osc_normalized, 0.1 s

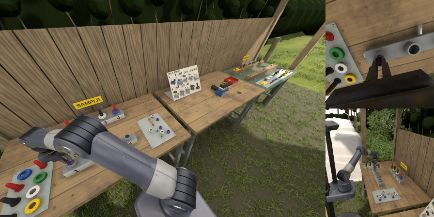R 512 409 965, 0 0 -100, 0 -100 0, 14. Base. Camera 11 109 1578, 62 -41 -67, -55 -84 0

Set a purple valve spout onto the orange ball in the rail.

[0.001, 0.000, -0.019, 0.000, 0.000, 0.000, 0.85, 0.000, 0.000, 0.000]
